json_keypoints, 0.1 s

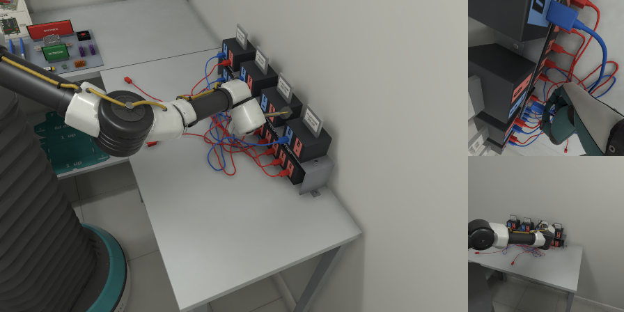R 434 -626 117, 90 42 -14, -9 -15 -99, 0, tips 17 39 106, 19 54 108, 7 45 63, -10 43 56, -22 42 51. Base. Camera -371 -809 825, 65 16 -75, 30 -95 6
{"arm": {"points": [326.1, -675.8, 134.4, 434.7, -624.4, 127.3, 433.0, -627.3, 107.6], "thumb": [17.4, 38.9, 105.8], "index": [18.9, 53.9, 107.6], "middle": [6.6, 44.9, 62.6], "ring": [-10.0, 43.1, 55.9], "little": [-21.9, 41.8, 51.1]}, "base": [0.0, 0.0, 0.000]}

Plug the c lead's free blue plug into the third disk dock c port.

{"arm": {"points": [326.8, -675.7, 137.9, 436.6, -627.1, 128.8, 434.4, -629.9, 109.1], "thumb": [18.7, 48.2, 100.5], "index": [20.5, 45.2, 102.4], "middle": [6.6, 45.0, 63.0], "ring": [-9.9, 42.7, 55.9], "little": [-21.4, 41.3, 51.3]}}
